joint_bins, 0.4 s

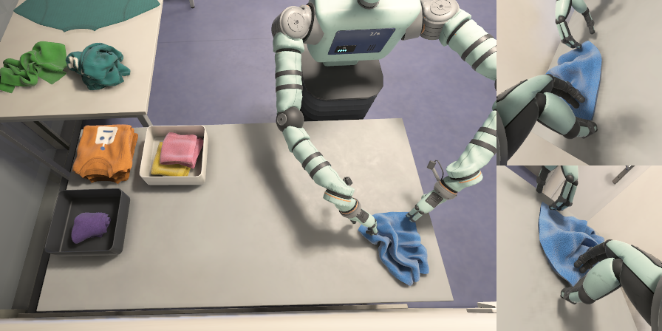R joints 70 18 -29 49 81 -65 -15, 689 -25 792, 8 11 -99, 57 81 14, 38, tips 13 14 105, 18 65 105, 4 65 105. L joints 94 53 -104 75 123 -26 -13, 645 161 786, 2 -3 -100, -69 72 -3, 36, tips 13 -15 104, 18 -64 105, 3 -64 105. Torso joints 174. Base. Camera 923 -379 1797, -42 -1 -91, 3 100 -3

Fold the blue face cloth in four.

129 122 129 111 128 137 113 121 128 128 128 128 128 128 128 128 128 119 122 134 120 128 128 120 114 128 128 128 128 128 128 128 128 128 128 128 128 128
